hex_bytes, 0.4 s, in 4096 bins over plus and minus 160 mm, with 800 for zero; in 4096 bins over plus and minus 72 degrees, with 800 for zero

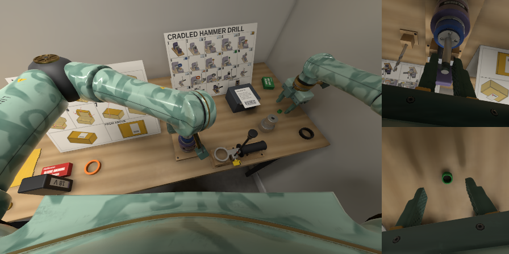R 435 507 420, 0 100 1, 23 1 -97, 60. L -13 396 238, -7 91 40, -99 0 -16, 22. Base. Camera 556, 0 86 51, 100 0 0

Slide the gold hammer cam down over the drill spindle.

80080080080080080074B6AD8A1600800800800CD4800800800
